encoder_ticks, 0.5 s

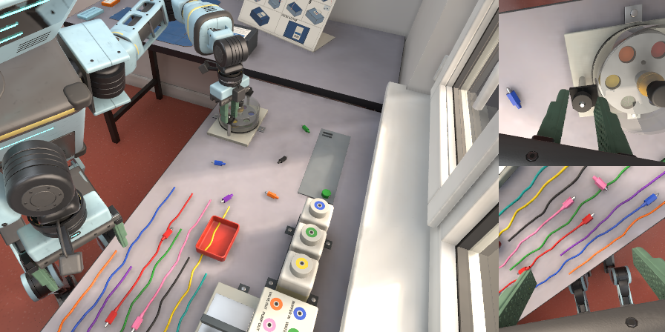R joints 145 10 -88 87 -72 96 -102, 498 9 199, 0 0 -100, 0 -100 0, 110. L joints 106 124 -71 131 100 -84 -166, 248 526 91, 0 0 -100, -9 100 0, 30. Torso joints 253. Base. Camera 858 3 732, -48 49 -73, 67 74 6
3693,2166,1047,3035,1226,3142,884,110,3255,3460,1240,3542,3185,1094,156,30,253,0,0,2048

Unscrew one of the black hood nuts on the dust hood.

3693,2166,1047,3035,1226,3142,884,110,3254,3461,1237,3544,3182,1098,157,0,253,0,0,2048
